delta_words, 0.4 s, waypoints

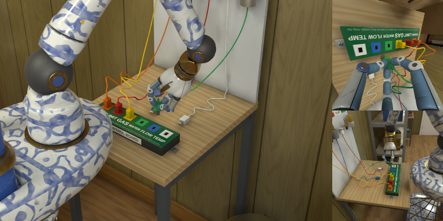R -18 873 1326, -43 86 29, -27 -43 86, 11, tips 0 -8 145, 15 7 145, -15 7 145. Camera 1717, 0 56 83, 100 0 0

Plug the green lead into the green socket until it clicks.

R left 40 down 6 away 1 tipaway 13 ccw 11 tipleft 2 close 11t500503499i482496491m518496490
